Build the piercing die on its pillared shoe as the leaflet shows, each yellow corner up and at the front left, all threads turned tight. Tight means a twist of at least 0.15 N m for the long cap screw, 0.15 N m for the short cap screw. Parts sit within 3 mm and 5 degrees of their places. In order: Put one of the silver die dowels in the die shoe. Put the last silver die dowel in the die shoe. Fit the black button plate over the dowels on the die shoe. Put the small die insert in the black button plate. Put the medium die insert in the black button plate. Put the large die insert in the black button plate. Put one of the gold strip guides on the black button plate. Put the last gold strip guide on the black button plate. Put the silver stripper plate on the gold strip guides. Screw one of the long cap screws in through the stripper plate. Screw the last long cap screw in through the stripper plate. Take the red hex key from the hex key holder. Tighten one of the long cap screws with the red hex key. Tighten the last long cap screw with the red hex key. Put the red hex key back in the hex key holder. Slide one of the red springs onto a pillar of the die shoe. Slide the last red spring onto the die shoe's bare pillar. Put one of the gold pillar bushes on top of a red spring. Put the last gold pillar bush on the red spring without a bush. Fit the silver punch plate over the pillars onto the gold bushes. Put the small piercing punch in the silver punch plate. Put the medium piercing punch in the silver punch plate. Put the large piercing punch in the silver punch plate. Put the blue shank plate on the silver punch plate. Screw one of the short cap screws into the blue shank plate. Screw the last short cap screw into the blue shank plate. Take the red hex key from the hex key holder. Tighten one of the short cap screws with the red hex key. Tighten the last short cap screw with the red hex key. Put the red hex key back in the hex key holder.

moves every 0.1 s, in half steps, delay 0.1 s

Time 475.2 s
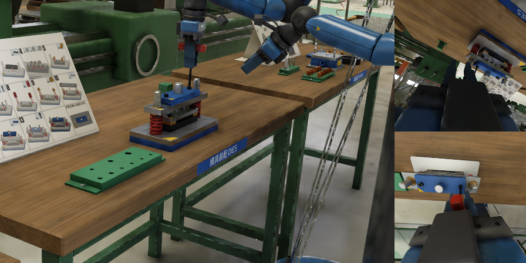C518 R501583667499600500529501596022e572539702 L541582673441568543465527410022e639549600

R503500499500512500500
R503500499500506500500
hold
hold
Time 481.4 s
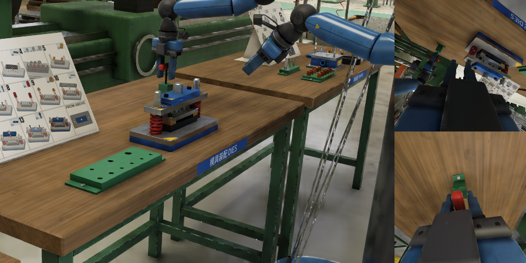C518 R481610747500600500413500549036e556529734 L542583672444572541466525409022e639549600

R500438500 L509504493492500490500
R501432498 L505502496496500495500
R501440498
R501452498
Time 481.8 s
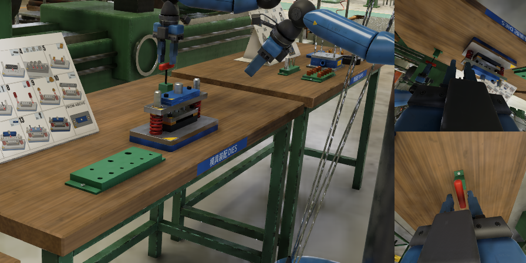C518 R481595747500600500413500549036e559532733 L544584671449578537468523408022e637550602

R500466500
R500480500
R499490502
hold
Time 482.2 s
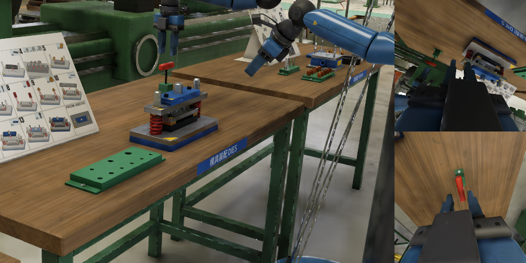C518 R481589747500600500413500549036e559532733 L544583671449578537468523408022e637550602

hold
hold
hold
hold
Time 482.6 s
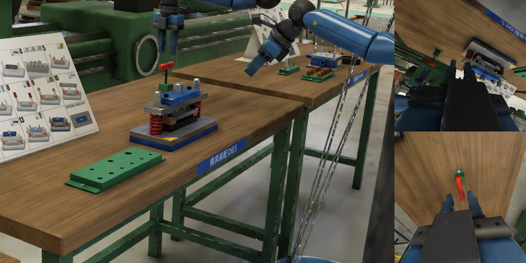C518 R481589747500600500413500549036e559532733 L544583671449578537468523408022e637550602

L501500498
hold
hold
hold
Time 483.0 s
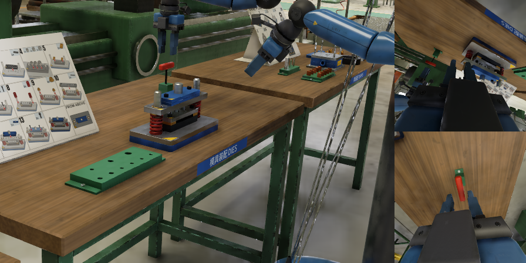C518 R481589747500600500413500549036e559532733 L544584670449578537468523408022e637550602

done
